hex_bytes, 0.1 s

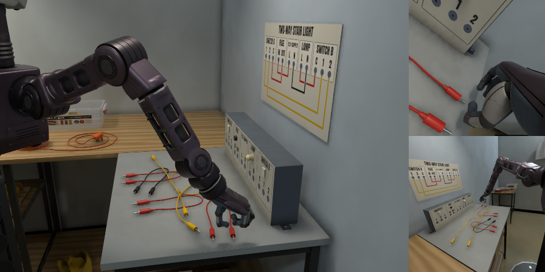R 72 471 697, 0 100 0, 100 0 5, 13, tips 15 22 91, 14 57 91, 5 37 62, -9 34 55, -18 33 50. Base. Camera 1309, 0 32 95, 100 0 0

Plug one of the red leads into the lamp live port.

8548008737F57F67F1D63800800800800800800800800800800800800800800800800800800
